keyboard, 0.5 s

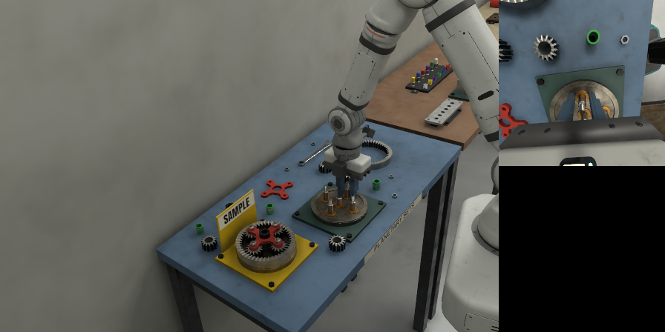R 174 779 1032, 1 100 0, 73 -1 -68, 27. Base. Camera 814, -6 54 84, 99 11 0

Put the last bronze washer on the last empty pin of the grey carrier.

> f1 z15
